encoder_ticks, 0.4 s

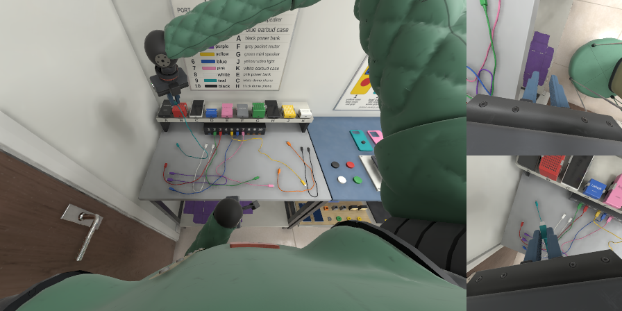R joints 111 17 -113 109 89 -61 66, 705 125 1151, 25 12 -96, 44 -90 0, 12. L joints -13 11 -49 137 -9 -101 -51, 336 -60 845, 28 -18 -94, -95 10 -30, 21. Torso joints 801. Base. Head -9 54. Camera 132 -12 1550, 57 -10 -82, -16 -99 0
3311,2238,765,3283,3059,1353,2797,12,1902,2169,1488,3605,1949,894,1468,21,801,0,0,2048,1941,2666

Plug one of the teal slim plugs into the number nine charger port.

3337,2251,788,3294,3093,1329,2785,0,1902,2168,1488,3605,1950,894,1468,21,801,0,0,2048,1942,2666
